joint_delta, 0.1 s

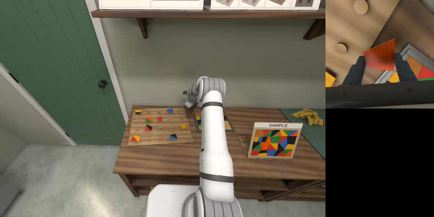R joints 4 60 71 1 48 -47, 732 -47 832, 2 1 -100, 68 -74 1, 51. Torso joints 533. Base. Camera 6 152 1568, 72 2 -70, 3 -100 0

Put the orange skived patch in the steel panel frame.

R548468570505454269496 B500500500
